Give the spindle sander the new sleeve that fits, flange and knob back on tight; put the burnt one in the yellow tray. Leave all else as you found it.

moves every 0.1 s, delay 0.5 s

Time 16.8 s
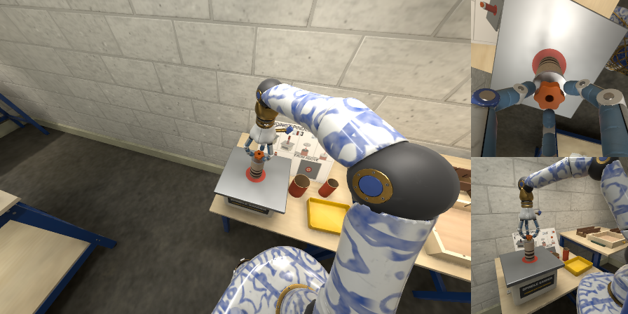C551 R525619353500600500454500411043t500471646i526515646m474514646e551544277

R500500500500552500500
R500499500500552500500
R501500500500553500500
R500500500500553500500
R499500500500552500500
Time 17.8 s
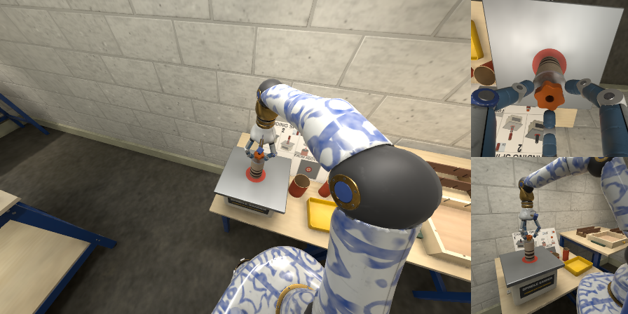C551 R524619353500600500433500575048t500468646i528516647m472516647e544543275

R500500500500552500500
R500500499500552500500
R500500499500552500500
R500499500500553500500
R500500500500553500500e490502499
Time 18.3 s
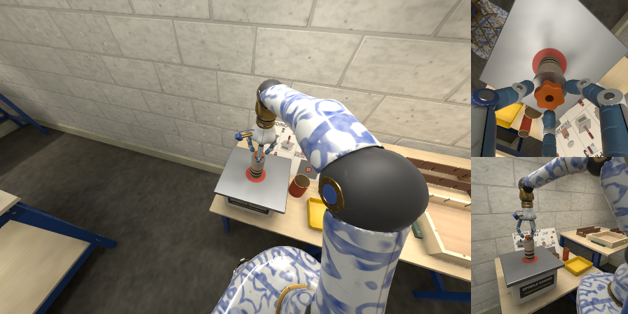C551 R525620353500600500529500596048t500468646i528516647m472516647e540543274

R500500500500552500500
R500500500500552500500
R501500500500552500500
R500500500500552500500
R500500500500553500500
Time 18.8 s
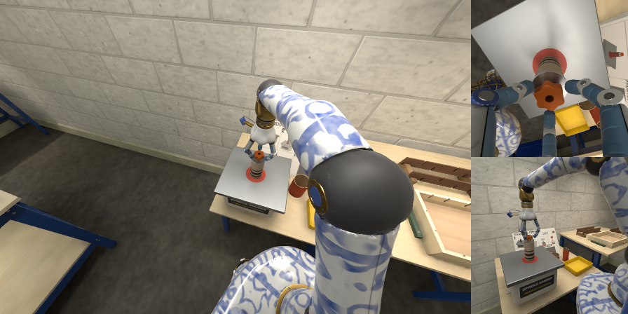C551 R524620353500600500597500525048t500468646i528516647m472516647e537543273

R500500500500540500500
R500500500500519500500
hold
hold
Rt500505500i495497500m504497500
